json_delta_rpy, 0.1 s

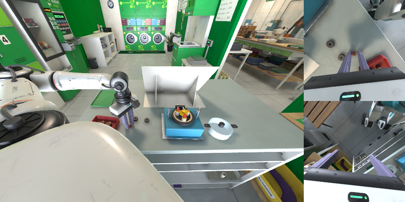R 397 -333 1138, 0 0 -100, 0 100 0, 128. L 269 401 881, 0 0 -100, -97 -23 0, 26. Base. Head 48 39. Camera 127 64 1323, 52 58 -63, 74 -67 0

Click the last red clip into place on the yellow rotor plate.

{"left": {"position": {"x": -0.2, "y": -0.1, "z": -1.2}, "grip": 0.06}}
